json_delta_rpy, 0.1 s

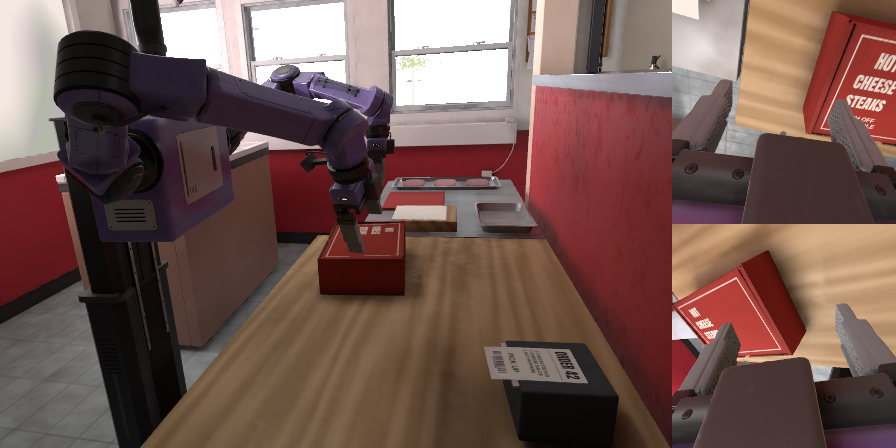R 509 -153 1009, 12 43 -90, -25 -86 -45, 94. L 499 287 1001, 0 0 -100, 1 -100 0, 94. Base. Camera 603 -975 1264, -17 94 -29, 99 16 -6

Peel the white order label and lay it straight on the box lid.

{"right": {"position": {"x": 14.6, "y": -4.6, "z": -4.4}, "rotation": {"roll": 4.4, "pitch": -2.3, "yaw": -4.6}}}
